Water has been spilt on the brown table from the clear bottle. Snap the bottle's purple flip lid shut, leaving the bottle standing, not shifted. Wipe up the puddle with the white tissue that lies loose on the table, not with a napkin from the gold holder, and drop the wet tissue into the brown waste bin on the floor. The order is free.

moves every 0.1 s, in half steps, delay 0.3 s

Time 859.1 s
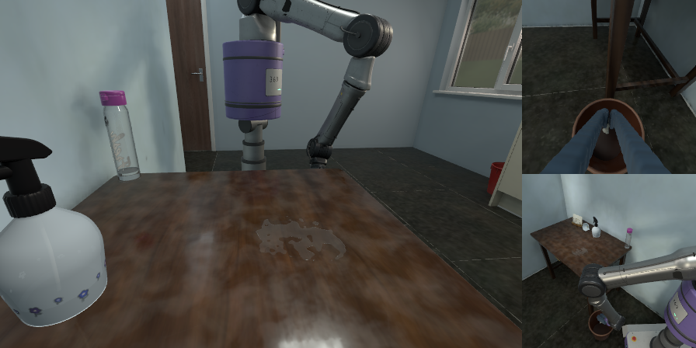C521 R555661452489585449402499520002e591466480

hold
hold
hold
hold
R500496500500498500540
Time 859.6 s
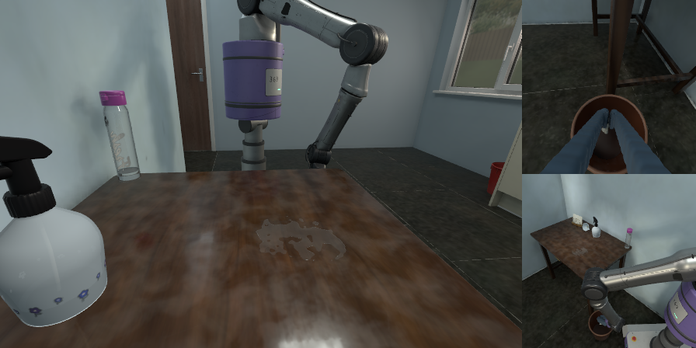C521 R555665452490585449402500520002e590472481

R500496500500498500540
R500498500500500500540
R500498500500500500539
hold
hold
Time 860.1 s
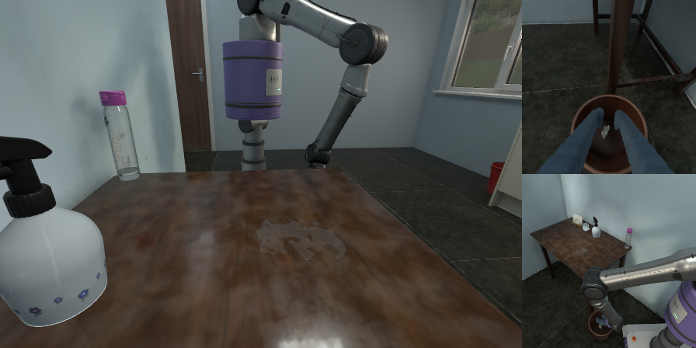C521 R555665452490585449402500519042e589472481

R500494502
R500478506
R501456510
R503432514
R503418518
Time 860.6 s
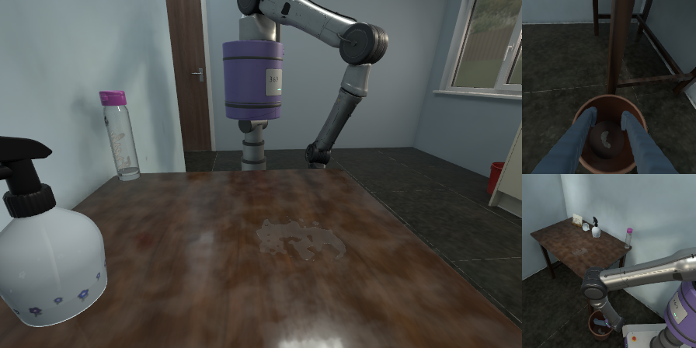C521 R555665452490585449402500519070e589472481

R503412518
R503418518
R503434514
R501456510
R499476504
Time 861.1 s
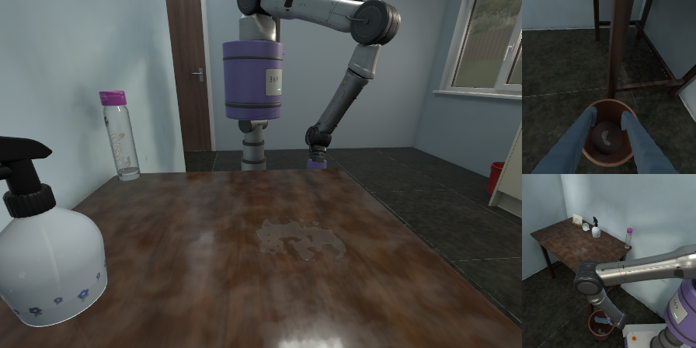C521 R556645457491586449402500519070e596457479

hold
hold
hold
hold
hold
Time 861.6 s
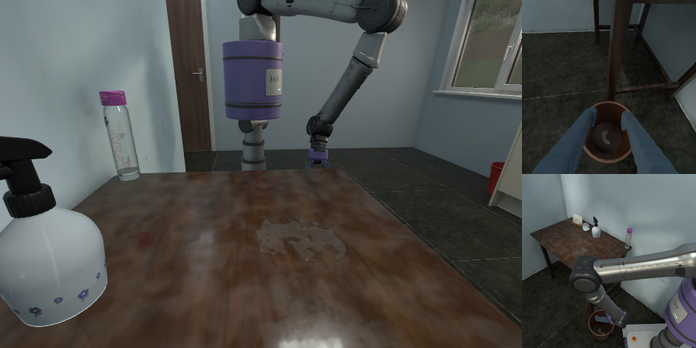C521 R556637458490585449402500519070e600448480

hold
hold
hold
hold
hold
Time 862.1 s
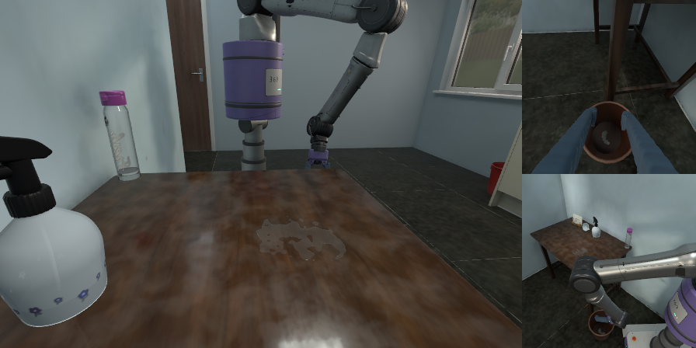C521 R556637458490585449402500519070e600449480

hold
hold
hold
hold
hold
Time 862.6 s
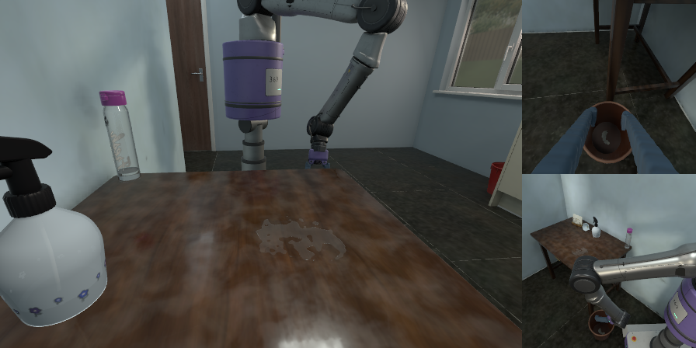C521 R556637458490585449402500519070e600449480

hold
hold
hold
hold
hold
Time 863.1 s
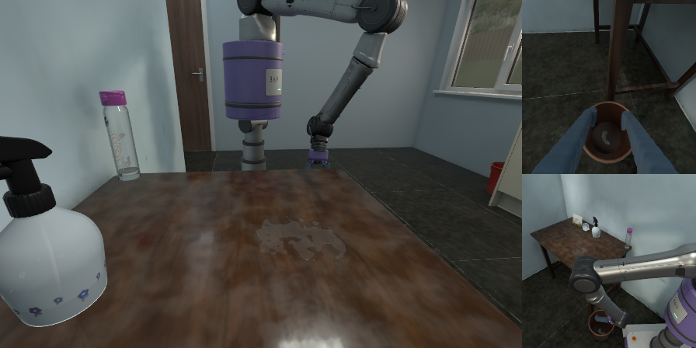C521 R556637458490585449402500519070e600449480

done
